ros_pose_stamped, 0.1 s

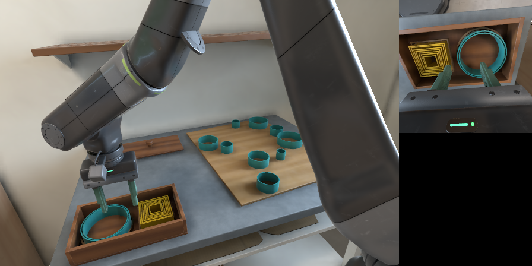R 411 389 70, 0 0 -100, -1 100 0, 58. Base. Camera -43 304 437, 88 -23 -42, -28 -96 -5
pose: {position: {x: 0.4115, y: 0.3890, z: 0.0698}, orientation: {x: 0.006, y: -1.000, z: 0.000, w: 0.001}}
gripper: {position: 0.0579}
base: {forward: 0.0000, left: 0.0000, turn_left: 0.000}

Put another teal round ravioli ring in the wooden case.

pose: {position: {x: 0.4279, y: 0.3391, z: 0.0701}, orientation: {x: 0.006, y: -1.000, z: 0.001, w: 0.001}}
